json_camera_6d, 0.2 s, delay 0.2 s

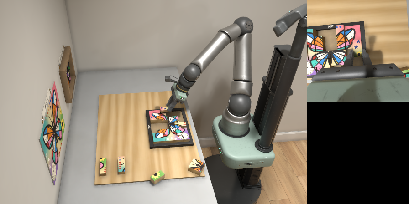R 81 24 1562, -45 72 53, -11 -63 77, 26. Base. Camera 1066, 1 -78 -63
{"arm": {"position": [0.081, 0.024, 1.562], "rotation": [-0.889, -0.287, -0.357, -0.105, -0.630, 0.769], "gripper": 0.026}, "base": [0.000, 0.000, 0.000]}

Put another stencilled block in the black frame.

{"arm": {"position": [0.082, 0.028, 1.565], "rotation": [-0.890, -0.292, -0.351, -0.097, -0.631, 0.770], "gripper": 0.020}, "base": [0.000, 0.000, 0.000]}
